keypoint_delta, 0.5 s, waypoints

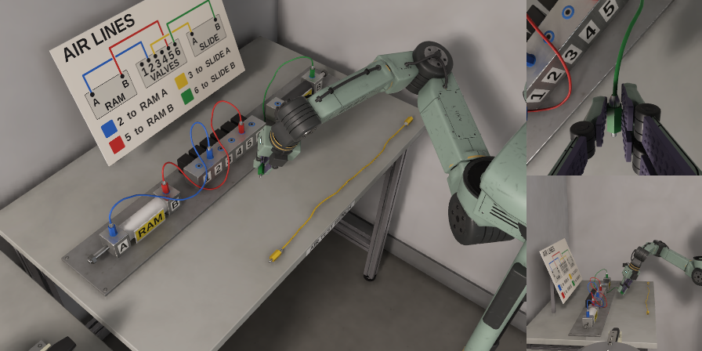R 2 968 969, -29 88 38, 96 29 8, 13. Base. Camera 1879, 0 72 69, 100 0 0

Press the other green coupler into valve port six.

R549499564456413565426410575
